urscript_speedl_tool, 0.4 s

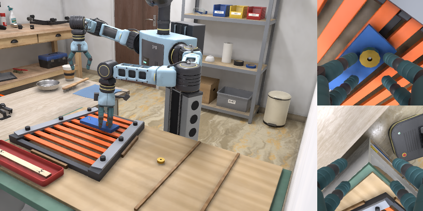R -391 390 1452, 0 100 0, 97 0 26, 60, tips 19 -38 131, 19 38 131, -19 37 131, -19 -38 131. L -199 511 1054, -9 100 -2, 21 0 -98, 33, tips 19 25 131, 19 -25 131, -19 -24 131, -19 25 131. Base. Camera 587, 2 38 93, 100 -4 0

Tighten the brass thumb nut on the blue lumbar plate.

speedl(in_tool([0.000, 0.000, 0.000, 0.00, 0.00, 0.00]), a=5) # right
rq_move(118) # right
set_thumb([0.000, 0.000, 0.000]) # right
set_index([0.000, 0.000, 0.000]) # right
set_middle([0.000, 0.000, 0.000]) # right
set_ring([0.000, 0.000, 0.000]) # right
speedl(in_tool([0.002, 0.014, 0.002, -0.08, 0.01, -0.84]), a=5) # left
rq_move(178) # left
set_thumb([0.000, 0.000, 0.000]) # left
set_index([0.000, 0.000, 0.000]) # left
set_middle([0.000, 0.000, 0.000]) # left
set_ring([0.000, 0.000, 0.000]) # left
set_base([0.000, 0.000, 0.000])
